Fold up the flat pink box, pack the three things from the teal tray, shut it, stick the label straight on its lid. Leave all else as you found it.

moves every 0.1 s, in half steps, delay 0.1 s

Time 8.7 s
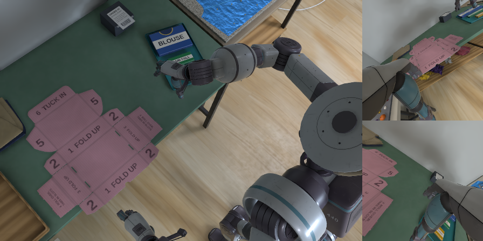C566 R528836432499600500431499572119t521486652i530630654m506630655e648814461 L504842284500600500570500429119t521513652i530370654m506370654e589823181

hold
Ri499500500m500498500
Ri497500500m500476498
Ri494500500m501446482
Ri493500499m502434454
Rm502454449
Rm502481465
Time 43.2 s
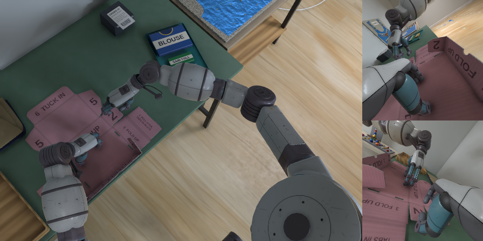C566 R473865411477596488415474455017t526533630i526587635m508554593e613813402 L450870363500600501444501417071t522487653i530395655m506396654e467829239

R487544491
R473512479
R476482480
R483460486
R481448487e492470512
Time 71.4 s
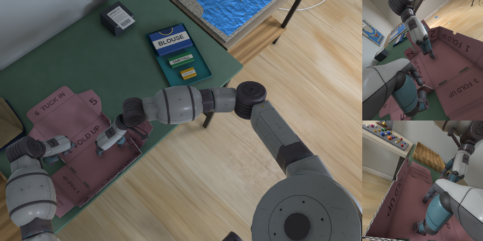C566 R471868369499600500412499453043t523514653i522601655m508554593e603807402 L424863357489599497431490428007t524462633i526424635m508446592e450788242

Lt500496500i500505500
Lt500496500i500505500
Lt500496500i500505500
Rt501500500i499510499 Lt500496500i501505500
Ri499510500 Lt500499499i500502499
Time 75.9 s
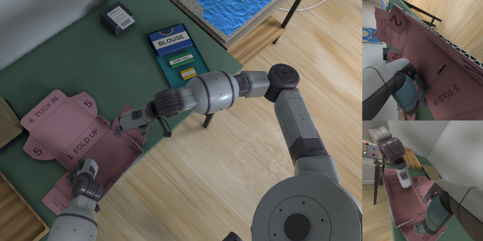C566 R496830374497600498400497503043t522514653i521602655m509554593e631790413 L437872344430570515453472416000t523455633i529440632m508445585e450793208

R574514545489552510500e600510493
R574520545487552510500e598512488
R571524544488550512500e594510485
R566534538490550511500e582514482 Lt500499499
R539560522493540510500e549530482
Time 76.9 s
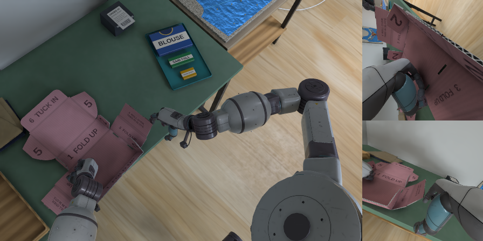C566 R521853386473596497432483571043t522514653i521602655m509554593e663805406 L436872344430570515454472416000t523456632i529440631m508445585e450793208

R496508502500500500500
hold
R495500504 L496526500i500492504
R495460513498488496500 L497500499t500502500i499488504m500500502
R497414521497476495500 L499466498t500509502i499480505m500500505
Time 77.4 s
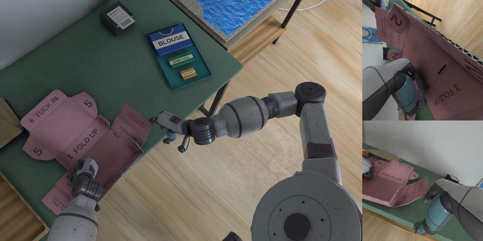C566 R520856385473596498432483572043t522514653i521602655m509554593e663807405 L436872344430570515454472416000t523456632i529440631m508445585e450793208

R489392518497466493500e507420525 L498440501496500495500t500513501i498479503m500500507
R478398506498458492500 L495430503493500485500i497486501m500500506
R455428488504450489500 L484446508489500472500t501505500i498494500
R431466470509444487500 L472464515486500460500t501500500i499499500
R414490462512442488500 L463476519485500454500
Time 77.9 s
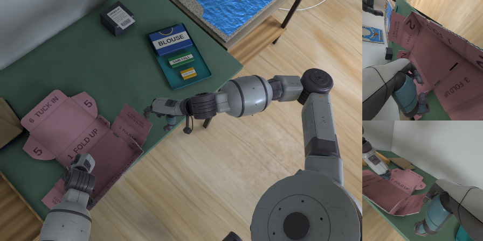C566 R515833386482598491411488545043t522514653i521602655m509554593e659791411 L435859345438578511451472418018t523468633i526415636m508446593e448785209

R411496460512442488500e391484513 L464480521486500451500i500501500e495482551
R415500455510442489500e386484506 L467482520486500451500t500499500
R418506456511444490500e385490498 L469484519486500456500i500501500
R421530462510448493500e394506490 L477510513489500467500
R423552467507454497500e406520482 L484530509496500482500
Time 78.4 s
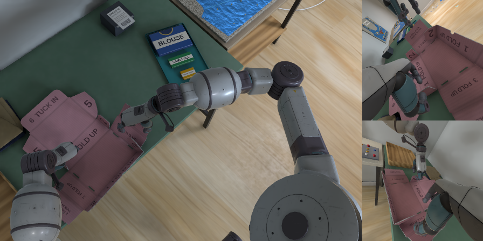C566 R493832375498600497400498491043t522514653i521602655m509554593e629787413 L427854349477597499441485421016t524467633i526416636m508445593e447782223

R432572472502462499500e422534479 L491546504497500493500t500499500i499501500
R441580477500468500500e434540476 L495544504i499502500
R447584480501472502500e438544471 L499530503t500496500i500505500
R446580483501474502500e439542469 Lt500496500i501505500
R455580483501478502500e446542468 L502502499i501505500
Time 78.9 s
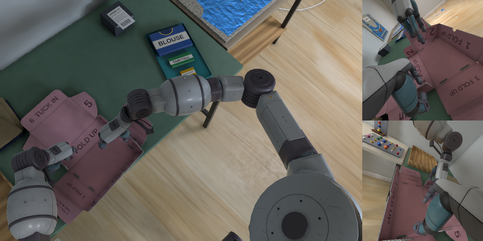C566 R474850368501600500410501457043t522514653i521602655m509554593e607796407 L425863351485599496440488421013t524466633i526419636m508445593e448787229

R463574486501482502500e456538472 Lt500498500i501505500
R479564492500490500500e475532479 Lt500498500i500505500
R492554497500496500500e491526486 Lt500498500i500505500
R500546500e500522491 Lt500497500i501505500
R503548503e503522492 Lt500496500i501505500
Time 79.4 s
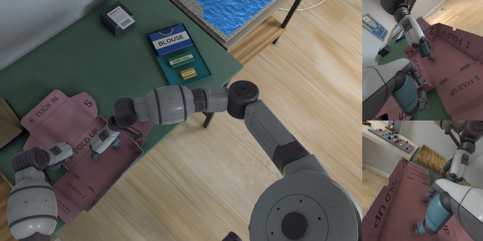C566 R466868365501600500417500444043t522514653i521601655m509554593e596805400 L425863351485599496440488421004t524461633i527427636m508445593e448787229

R505552502t500501500i500502500e503520492 Lt500496500i501505500
Lt500496500i500505500
Lt500496500
Ri500503501 Lt500499499i500501499
Rt500501501i500503501 L496504502501500502500t501494496i501505496m500500497
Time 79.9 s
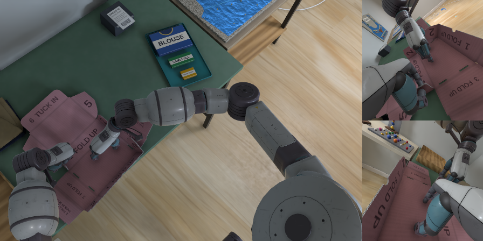C566 R466869365499600500417499444043t521513653i521600654m509554593e596805400 L426863350485599497440488421000t524457634i528434636m508445593e448787229

L506502493505500511500t502487493i503511492m500501496
Rt500502501i500504501 L519498484508498523500t502483491i503514491
L527500477510496531500m500500496
L529506473511496533500t502483491i503515491m500500496
Ri500505501 L531514472511496533500m500500496
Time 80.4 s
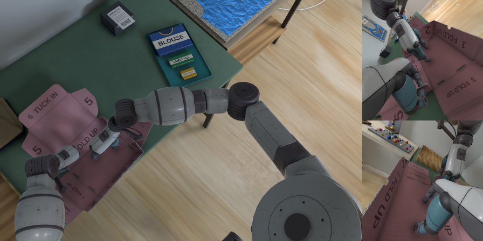C566 R466869365499600500417499444042t521514653i521600654m509554593e596805400 L430862347469595502443483420000t524456633i528435634m508445589e447784220

Rt501501501 L528518474510496531500m500500496e502490446
L518516481507498519500m500500496
Ri500505500
L497510497m500500496
hold
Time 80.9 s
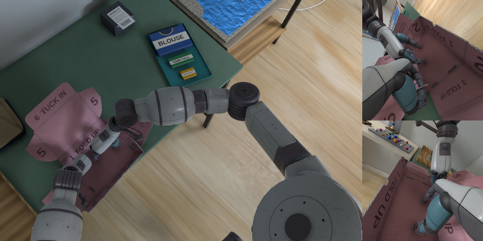C566 R466868365499600500417499444042t521515654i522600655m509554593e596805400 L435862343450586509449478417000t523456633i528435635m509444583e447783209

Ri499506500 Lt504482490m500500497
L495512498498498501500t504483491i503514492m500500498
L506524489504496509500t503485492i502513493
Rt501500500 L520540476514496520500t503487493i502511494
L521554473517498523500
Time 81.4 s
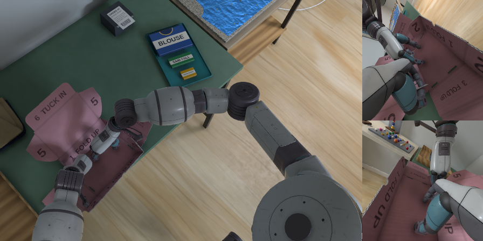C566 R466869365500600500417500444042t521515654i522601655m509554593e596805400 L436863342447584510450478416000t523456633i528435635m509444579e448783207

Ri499506500 L515562480516498521500t504488494i501510495
Rt501499500 L506558493509500516500t503488494i498510494
L497554499503500507500
L492540502t502488495i498508495
Rt502499500 L490530502496498502500
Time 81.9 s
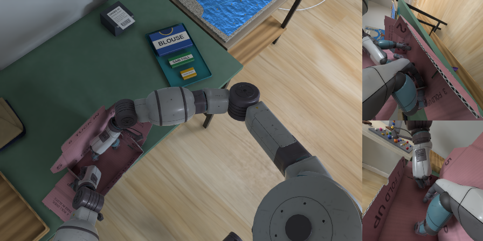C566 R466869365499600500417499444042t521515653i521601654m509554593e596806399 L441872338434573519454482413000t523458633i528437633m509444579e451793199

Ri499506501 L491528504487490506500
L492526506480480514500i501507497e495514551
L492526506482482513500e496512544
Ri500507500
Rt503498501i500507500
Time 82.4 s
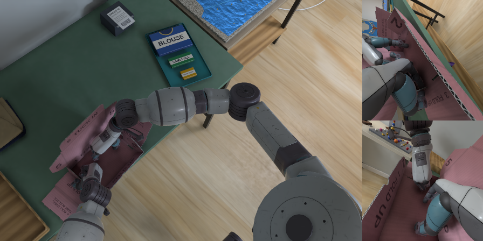C566 R466869365498600500417499444042t520515652i521601655m509554593e596806400 L441872338429570508463472411000t522459634i528437634m509444579e450794205

hold
R500546504t504498501
R502512504t504498501
R504470500
R502426499t500499501e508458518
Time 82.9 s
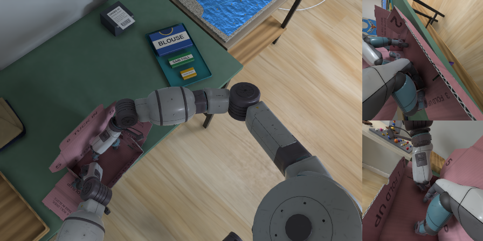C566 R467868365500600500417500444044t523514653i521604655m509554593e597806400 L441872339429570507463472411000t522460634i528438633m509444579e450794205

R503400503500504500500t498501500i501496500e508444523
R520408506499512498500t497501500i500494500e527450525
R540420515499520498500i500495500e549456530
R556430527500528500500
R569444530499536498500
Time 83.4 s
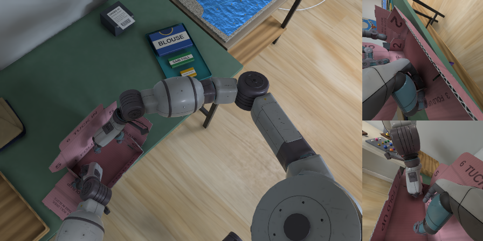C566 R472845366500600501413500451044t522514654i521603655m509554593e603794406 L441872339429570508463472411000t522460634i528438633m509444579e450794205

R575450534497542499500
R577456537496544500500
R577470542495546503500e601480517
R575486547491548504500e602488510
R570500551490548507500e603500503
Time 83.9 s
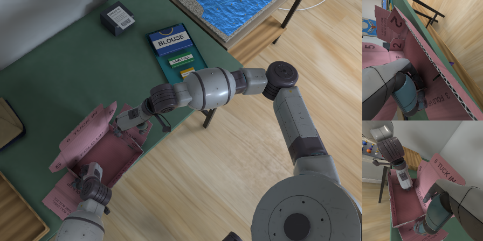C566 R493831375498600499401497489044t521514654i521602655m509554593e629786413 L441872339429570508463472411000t522460634i528438633m509444579e450794205

R566512551488548508500e598508497
R563518550486548509500e598510492
R561520551487548510500
R559526547489546510500
R554538541489544510500
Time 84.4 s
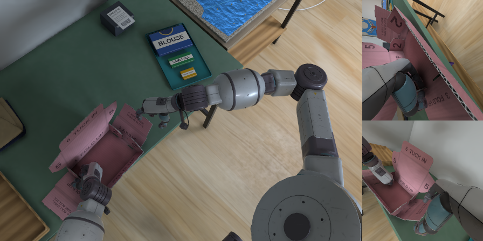C566 R512832388486599491407490535044t521514654i521602655m509554593e656788412 L441872339429570508463472411000t522460634i528438633m509444579e450794205

R530564521495536509500
R502590499501524506500e507546486
R484604485503516505500e487556486
R481600482504512505500e482560484
R487566486
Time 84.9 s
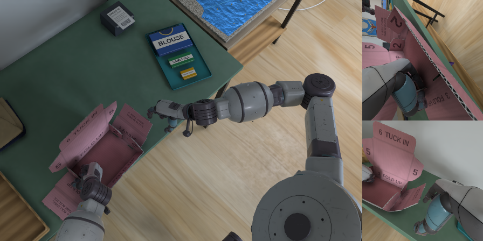C566 R519849391475596492422484561044t521514654i521602655m509554593e666797408 L441872339429570507463472411000t522460634i528438633m509444579e450794205

R492526497500502500500
R495506503
hold
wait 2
R495506503
R493508503
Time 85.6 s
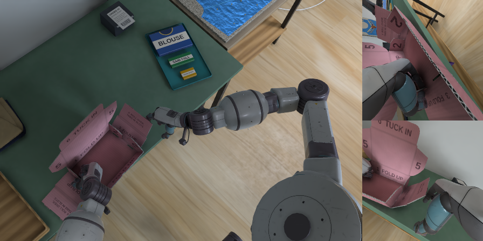C566 R518857389474596494424483563044t521514654i521602655m509554593e664803406 L441872339429570507463472411000t522460634i528438633m509444579e450794205

R493508503
hold
hold
L488528499490490507500
L489526501484484512500
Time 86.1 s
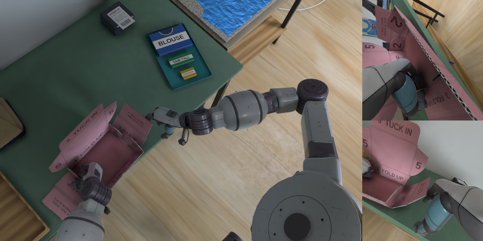C566 R517858389474596494424483563044t521514654i521602655m509554593e663803406 L441872339429570507463472411000t522460634i528438633m509444579e450794205

L490526502483482515500
L490526502483482515500
hold
hold
hold
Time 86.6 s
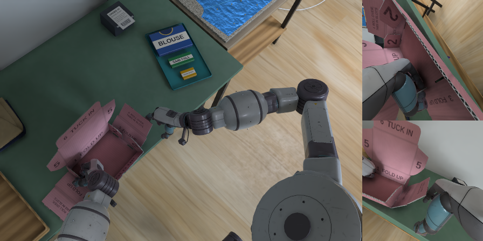C566 R517858390474596494424483563044t521514654i521602655m509554593e663803406 L441871339425565494474462411000t522462635i529439633m509444579e450796213

R482494471504510500500
R470484444508520503500
R464480431511526506500e425552491
R463484434515528509500e414558485
R463492438523532511500e402574473
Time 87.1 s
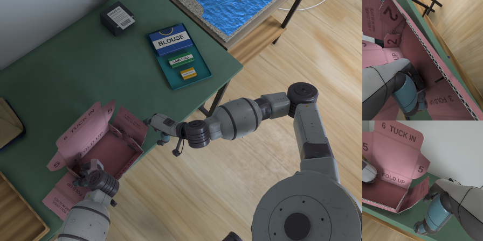C566 R513854380471596502433478571044t521514654i521602655m509554593e654810405 L441871339425565494474462411000t522462635i529438633m509444579e450796213

R461498445529536515500e395580463
R452500458526522514500i500499499e407558466
R443504476519504509500i501499499e434530480
R438506500513484500500e463494502
R440506514507468492500e490466520
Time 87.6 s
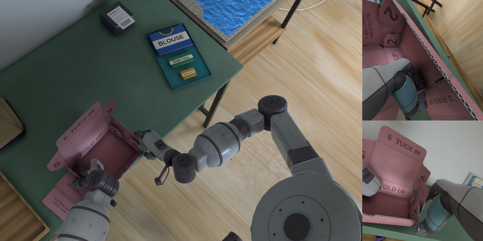C566 R502852368462588528452456576043t521514654i521601654m509554593e631826398 L441871339425565494474462411000t522461635i529438633m509444579e450796214

R452506511502456486500e509448529
R465508501499448478500t501502500i500500501e516438534
R470518492497440464500t501502499i501500501e500422538
R469528486495436452500e471410538
R472530491495452445500t501502499e436414528
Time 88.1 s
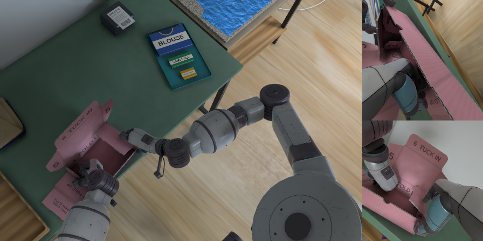C566 R491854369470594517419465547045t521513653i520604654m509554593e629811405 L441871339424565493475462411000t522461635i529438633m509444579e450796214

R481534498498478444500i502495501e410434511
R489530505504504452500
R496524511508520465500t500502500i502494500 L491528495493498503500
R501508511511526482500t500501501i501496500
R502502510513524490500i500496500
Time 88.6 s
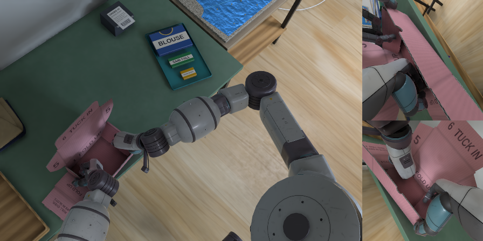C566 R489859368508598517406502535043t522515652i522602655m509554593e610797407 L441871339425565493475462411000t522461635i529439632m509444579e450796214

R502502508509514496500t499499501
R499504507504506498500t499499500
Ri498497499
R499504507i497498499
hold
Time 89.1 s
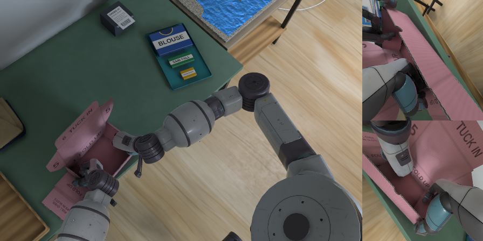C566 R490859369513597521411502545043t521514653i524601655m509554593e605798406 L441871339424565493475462411000t522461635i529439632m509444579e450796214

R503502505500500496500i497498500
R506502504497496493500
R507500510493482490500i497498500e516480510
R508500518488466488500t500501500e529470515
R508500523485452487500t500503500i500497500e542470520
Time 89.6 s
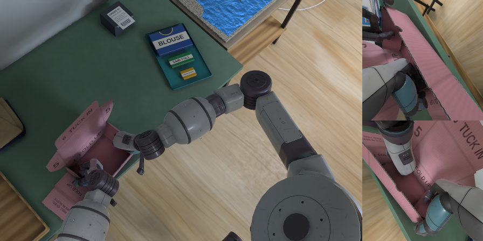C566 R491858369516597520407509535044t521514653i521603655m509554593e606795407 L441871339424565493475462411000t522461635i529439632m509444579e450796214

R507502525482444491500t500508500i501493500m500500497e549476519
R504506527481438498500t501516499i502484499m500499496e554484517
R500508529480436505500t501520497i502478497m500500496e552490513
R499508527479440507500t502522496i503475496m500500496e542494509
R496508524480444509500t499494501i499501500m500501504e525490506
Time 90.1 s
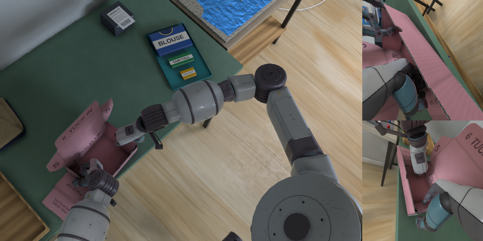C566 R492858374510599514403513479019t522533652i522591654m509554589e617789411 L441871339424565493475462411000t522461635i529439632m509444579e450796214

R493508523481446511500i499504501e514500502
R490510522481446511500i498506501
R489512518481448511500t500497501i499499501
R486512513483454510500t500501500
R486510509485462511500t500503500i500498500
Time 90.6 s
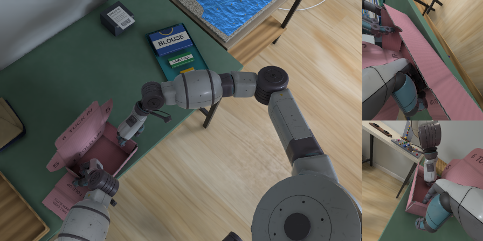C566 R491859378497600499426497433029t521525653i521594655m509554593e620792411 L441871339424565493475462411000t522461635i529439632m509444579e450796214

R489510505487472510500t501508499i501494499m500500499
R491510504490482507500m500500497
R492508502493492503500t500506499i501494499m500500496
R494506501495498503500t500504499i501494499
R496506500496500502500m500500498
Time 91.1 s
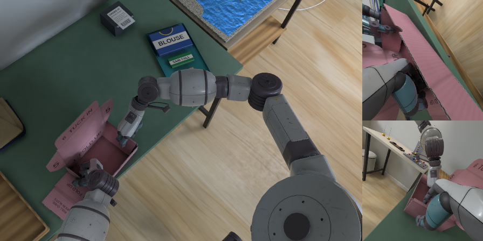C566 R489860377491599488440485421018t522533652i522589654m509554590e617800408 L441871339424565493475462411000t522461635i529439632m509444579e450796214

R496504502496502502500t500502500
R496504502e503496503
R496504502500500500500i500496499
R496504502t500501500i500496500
Rt500501500
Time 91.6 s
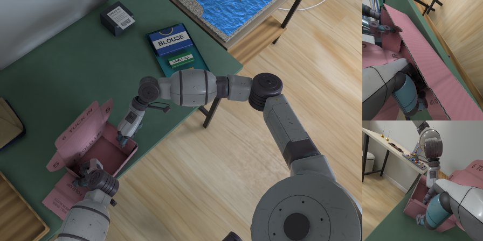C566 R488860377489598486440483422015t522535652i522588654m509554588e617800408 L441871339424565493475462411000t522461635i529439632m509444579e450796214

R496504502i501496500
Rt500502500i501495499
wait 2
Rt499501500
Ri500496500
Rt500501500
Ri500495500
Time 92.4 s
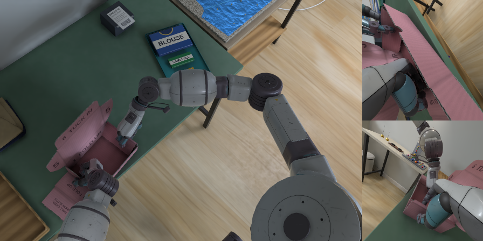C566 R488860377489598486440483422011t522538652i523586654m509554588e617800408 L441871339424565493475462411000t522461635i529439632m509444579e450796214

Rt500502500i501494499
hold
Rt500502500i501494499
hold
hold
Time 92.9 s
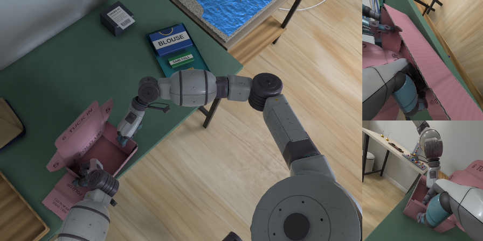C566 R488860377489598486440483422009t522540652i523584655m509554588e617800408 L441871339424565493475462411000t522461635i529439632m509444579e450796214

Rt500502500i501494499
R496506502t500503499i501493498
Rt500504499i501492498m500500499
R496506502t500505499i501491499
Rt500506499i501492499m500500499
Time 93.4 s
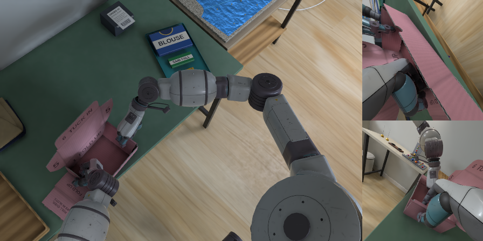C566 R488860377489598486440483422006t522542652i523582654m509554588e617801408 L441871339424565493475462411000t522461635i529439632m509444579e450796214

Rt501506498i501491498m500500499
Rt501509498i501490498m500500499
Ri502490498m500500499
Rt501510497i501490497m500500499
Rt501512497i502489497m500500499
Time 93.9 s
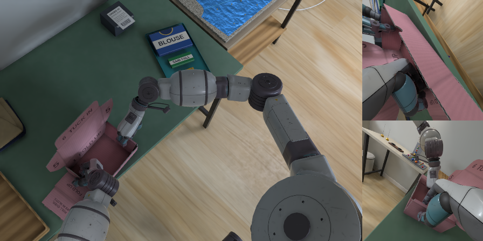C566 R488860377489599487440483422002t522544652i524578654m509554586e617801408 L441871339424565493475462411000t522461635i529439632m509444579e450796214

Rt501513496i502488496m500500498
Rt502513496
Rt502514495i502487496
Rt502515495i502487496
Rt502516495i502486496m500501499 L493524494t501491497i500502499
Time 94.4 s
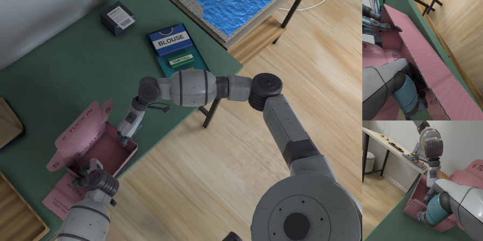C566 R488860377489599487440483422000t522545652i524576654m509554584e617801408 L441871339424565493475462411000t522461635i529439632m509444579e450796214

Ri502486496 L493516494t500499500i500500499
Rt502517494i502485495m500500499 L494506496t500501500i500499500
Rt502518494i503484495m500500499 L494496496
L495488498t501501499i500498501
Rt502519493i503481493m500500498 L497480499
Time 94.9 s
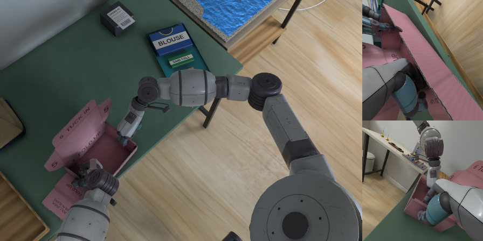C566 R488860377490599486440483422000t522547651i524575654m509555583e617801408 L440871339424565491476460412002t522463636i529438632m509444579e450796214

Rt502520492i503479492 L505470502t500505499i499495500
L519458502t501506499i498488501m500501506
Rt503521492i504477492 L531450505501496497500t501507501i498484502m500500507e494480507
L536450507503492492500t501507499i498484502m500500507e494480511
R500502500t503523491i504476491m500501499 L535458515511482482500t501504499m500500507e498490514
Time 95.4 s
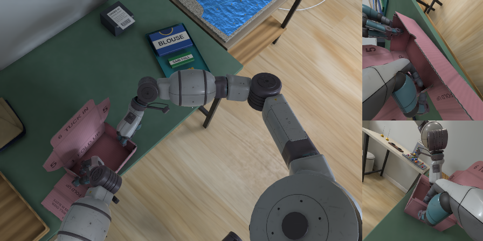C566 R488860377490599486440483422000t522548651i524575654m509555581e617801408 L443861339424564491477460411014t523469635i527425634m509445584e449792215

Rt503524490i504474490 L530474521522464466500t500501499m500501506
L524486524530454455500t500498499m500501505
L520496524532452450500t500497499
L517498523532450450500t500497500
L517498523532450450500t500497500
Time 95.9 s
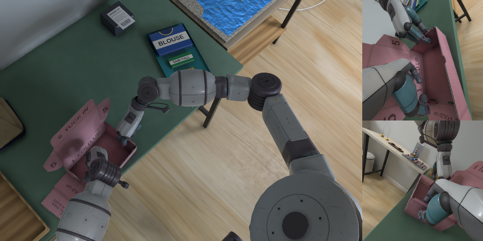C566 R488860377489598486440483422000t522548651i524575654m509556580e617800408 L453855344453587486499484401020t524471633i526415635m509446592e450795215

Rt504525490m500500499 L519500522533450452500e511530477
L518502520535450451500e513530472
L517502518535452451500
L518506516533452452500
L522508519533450452500
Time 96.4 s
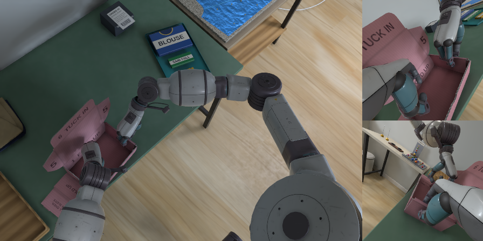C566 R488860377489598486440483422000t522548651i524575654m509556579e617800408 L460855351502600505543504410017t524468633i526415635m509446593e453804210

L525512521533450452500
L530522526531452453500
L536536536531456457500e538574496
L542550544522466468500
L546564552512484483500
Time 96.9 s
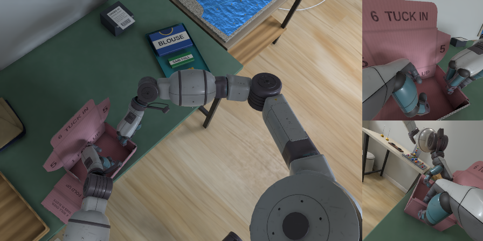C566 R488860377489599486440483422000t522548651i524575654m509556579e617800408 L469859360535584542579498439017t524468633i526415635m509446593e461820205

L544564557
L545554559
L540534552e523534553
L531518539e514520540
L522504528e510512531
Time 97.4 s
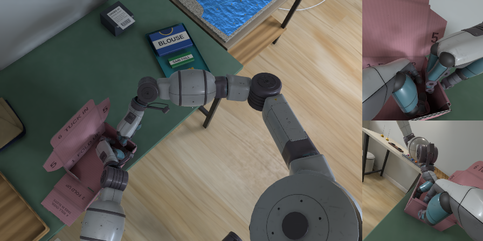C566 R488860377490599486440483422000t522549651i524575654m509556579e617800408 L480873374538579549583494444017t524468633i526415635m509446593e470835217

L520500524500498500500e510512526
R498506496 L519500522e509510524
R497518495 Lt503501502
R498530492496498502500t502524490i504478490 L512502512t504501502i500501500
R498540490 Lt504499501i501503499m500500498
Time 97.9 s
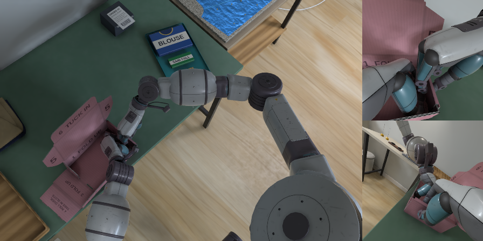C566 R488861378489599487439483422000t523548652i524571653m509556579e617800408 L484873379537579549584494445017t521467632i525415635m509446593e471837222

R498546490 Lt504498500i501505499m500501496
R498544490497500499500 Li501504499
Lm500500496
R498536492 Lt503500501i500503500m500500496
Lm500500496
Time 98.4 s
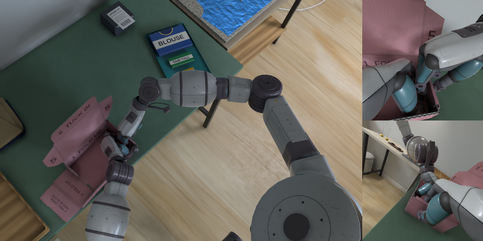C566 R488862378488598485440481423000t523547651i525570653m509556579e618802407 L483873379537579549584494445015t521466631i525415635m509447588e471837223

R498540492498498501500t501520492i503484493 Lt503501501i500502500m500499497
R498552492496498502500t501516495i502488496 Li500501500m500499500
R498558492t501514496i502490497 Lt503502501m500500502
Rt500512497i501493498m500499501 Lm500500503
Rt500512497i501495498 Lm500500503
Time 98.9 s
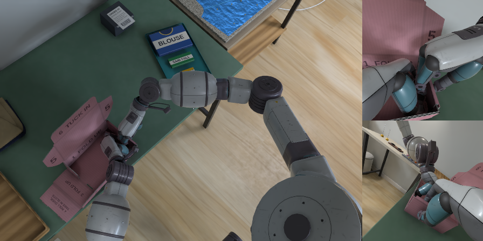C566 R488863378486598485440480422000t523545652i525569653m509557577e618804407 L484873379537579549584494445015t521466632i525415635m509446585e471837223

R502556495t500512497i500496499 Lm500500503
Rt500512497i500497499
Rt500512497 Lt503501501i500502500m500499500
Rt500511497i500498499 Lm500500499
hold
